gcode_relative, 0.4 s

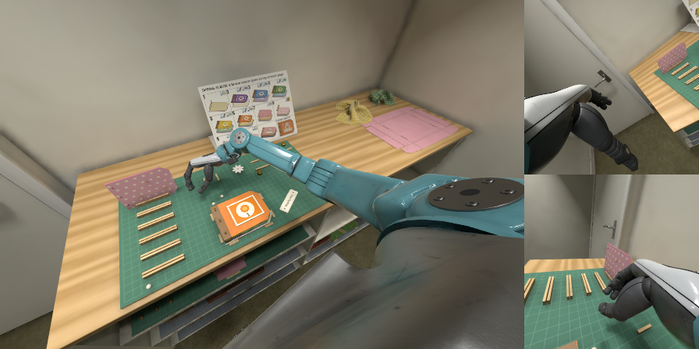R 562 -105 91, -22 56 -80, 77 60 21, 17, tips 16 30 124, 21 61 125, 4 62 125. L 361 417 411, 0 0 -100, -100 0 0, 96, tips 15 12 123, 21 -106 124, 4 -106 125. Base. Head -37 47. Camera 122 -48 571, 54 -41 -73, -60 -80 0

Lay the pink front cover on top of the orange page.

T1 G91 G1 X24.1 Y5.8 Z5.7 A6.9 B6.1 C-11.6 S12.9
T1 M100 (thumb) 0.0 -2.0 1.4
T1 M100 (index) 0.0 5.7 1.2
T1 M100 (middle) 0.0 2.3 0.6
